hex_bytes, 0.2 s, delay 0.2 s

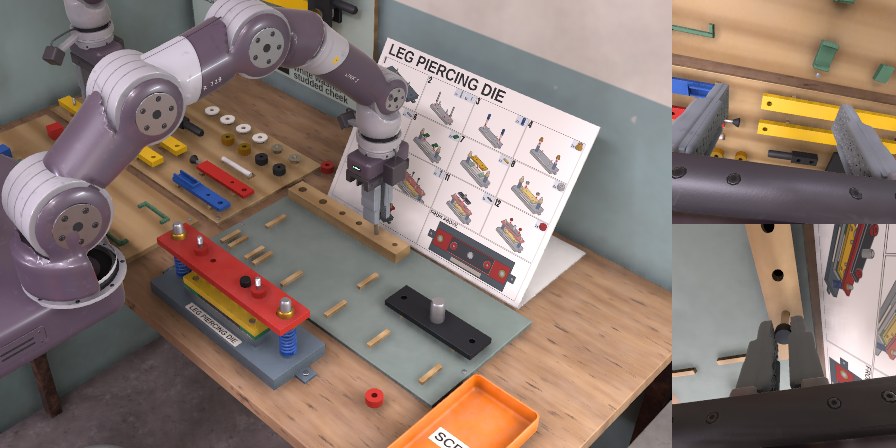R 62 867 1158, 0 100 -1, 71 1 70, 15. L -406 777 1356, 0 100 1, -71 0 70, 94. Base. Camera 934, 0 61 79, 100 0 0

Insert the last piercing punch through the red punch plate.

83770663980F8007FFFEA800800800800800800000800800800
